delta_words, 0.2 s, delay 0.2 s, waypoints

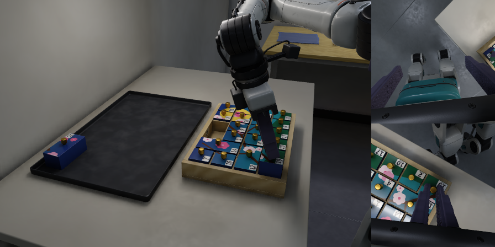R 179 388 594, 33 95 1, 2 0 -100, 12. L 264 122 316, 0 100 0, -57 0 82, 128. Base. Camera 484, 0 48 88, 100 1 0

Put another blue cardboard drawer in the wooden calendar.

R down 9 cw 1 close 12 B500500500
